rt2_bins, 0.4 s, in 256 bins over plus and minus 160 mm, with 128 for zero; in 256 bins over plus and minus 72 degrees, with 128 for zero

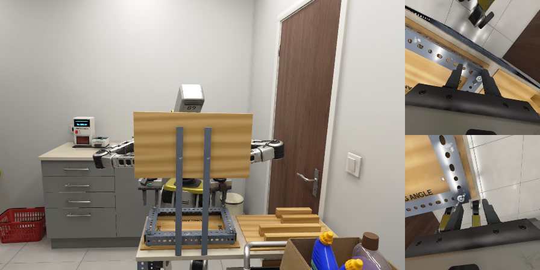R 361 -75 77, 0 -1 -100, 27 -96 1, 44. L 275 243 78, -5 -2 -100, -56 83 1, 44. Base. Camera 1503 411 631, -96 -20 -17, -21 98 3

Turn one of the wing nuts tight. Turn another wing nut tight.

0 159 132 128 128 128 128 152 157 142 128 128 128 128 151 128 128 128
